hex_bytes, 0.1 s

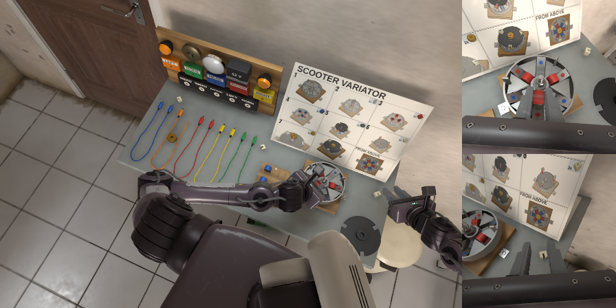R 475 976 313, -13 66 74, 98 0 18, 25. L 262 1003 349, 57 71 42, 59 1 -81, 17. Base. Camera 1093, -1 91 41, 100 1 0

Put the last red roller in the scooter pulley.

800800800800800800C5C7C080683A800800800E3E800800800
